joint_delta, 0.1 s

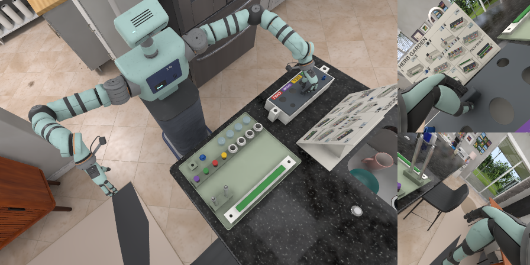R joints 108 116 -83 116 -112 84 -168, 416 -438 1189, 0 0 -100, 98 -18 0, 81, tips 13 -10 103, 18 89 104, 3 90 105. L joints 70 93 -76 77 116 -45 15, 551 537 1017, 4 -4 -100, -100 -7 -4, 9, tips 13 -29 105, 21 -50 106, 5 -50 105. Torso joints 270. Base. Camera 795 -179 1904, -41 15 -90, 59 80 -13

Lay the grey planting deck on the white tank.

R500501500501500500500500 L509487494489493472514491t503481493i498511496m500507497 B500500500
